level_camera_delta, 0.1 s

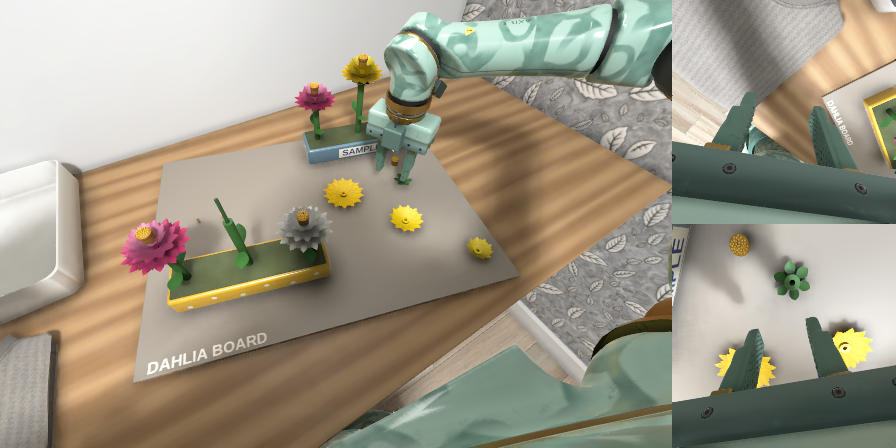R 112 380 410, 0 100 -1, 84 0 -54, 43. L -399 195 -19, 0 100 0, 47 0 88, 52. Base. Head -24 54. Camera 1226, 0 81 59, 100 0 0

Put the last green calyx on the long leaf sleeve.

R528516517501504500500 B500500500 E501500
